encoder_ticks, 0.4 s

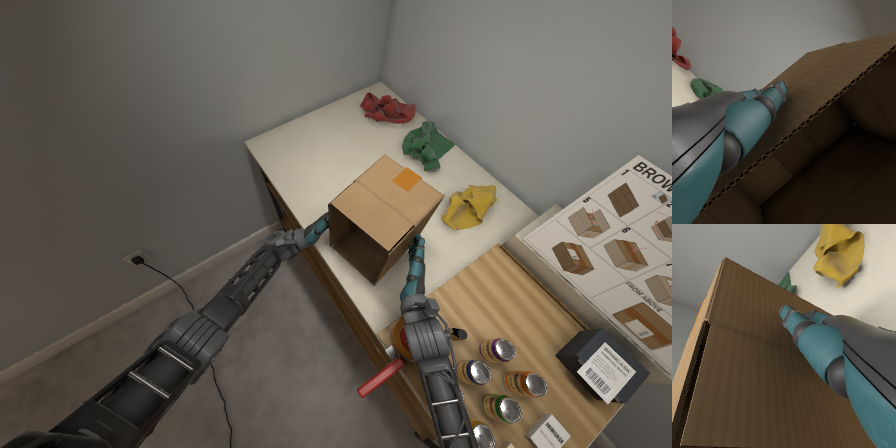R joints -17 9 -20 115 -14 -23 122, 502 -74 978, 63 77 -6, 71 -60 -37, 30, tips 56 103 75, 27 143 97, 4 154 102, -18 145 97. L joints 27 8 -27 40 140 -66 -45, 560 26 916, -22 -97 8, -95 19 -23, 30, tips 55 -104 74, 27 -144 97, 5 -154 101, -18 -144 97. Torso joints 452. Base. Head 10 62. Camera 223 11 1597, 46 8 -88, 17 -98 0
1852,2148,1823,3358,1892,1792,3441,30,56,103,75,27,143,97,4,154,102,-18,145,97,2352,2142,1743,2500,3642,1301,1533,30,55,-104,74,27,-144,97,5,-154,101,-18,-144,97,452,0,0,2048,2161,2753

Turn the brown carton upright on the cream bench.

1870,2135,1813,3356,1888,1760,3447,30,56,103,75,27,143,97,4,153,102,-18,146,96,2322,2151,1735,2567,3634,1345,1561,29,56,-103,74,27,-143,98,5,-153,102,-18,-144,98,452,0,0,2048,2161,2753
